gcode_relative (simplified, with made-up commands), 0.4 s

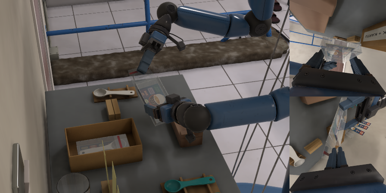R 507 -148 175, 59 61 -52, -12 71 70, 7. L 485 -25 112, 17 -90 -40, 98 19 0, 82. Base. Camera 875 1126 1025, -23 -78 -59, -96 29 -1

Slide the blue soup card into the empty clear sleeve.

T1 G91 G1 X7.6 Y-48.0 Z27.0 A-4.6 B6.5 C-0.7 S8.4
T2 G91 G1 X0.0 Y0.0 Z0.0 A0.0 B0.0 C0.0 S80.0
